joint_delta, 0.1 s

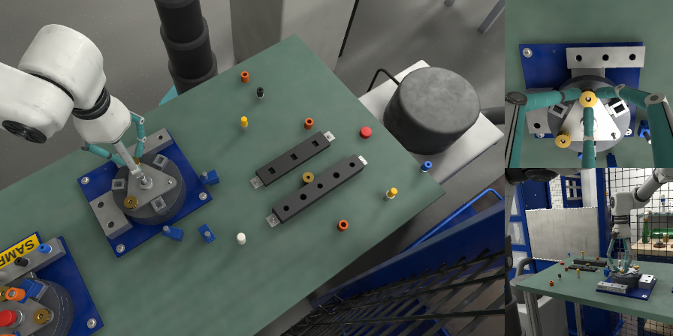R joints 80 108 -106 123 -102 67 163, 228 -459 88, -1 0 -100, 84 55 0, 22, tips 0 -18 199, 15 8 199, -15 8 199. Torso joints 482. Base. Camera 593 -598 742, -21 35 -91, 86 51 -1

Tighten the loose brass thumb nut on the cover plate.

R567510452501491524526502t500500500i500501500m498501500 B500500500
